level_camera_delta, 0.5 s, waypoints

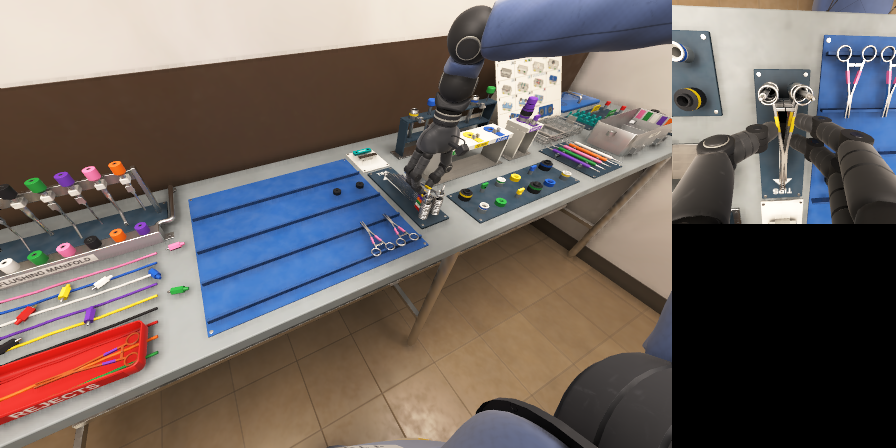R 250 454 625, -6 100 -2, -92 -6 -38, 16, tips 0 -18 176, 15 21 177, -15 18 178. Base. Head -14 44. Camera 539, 0 70 71, 100 0 0

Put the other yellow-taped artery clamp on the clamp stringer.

R500513500500500500485t500508497i500493498m500495498 B500500500 E501500
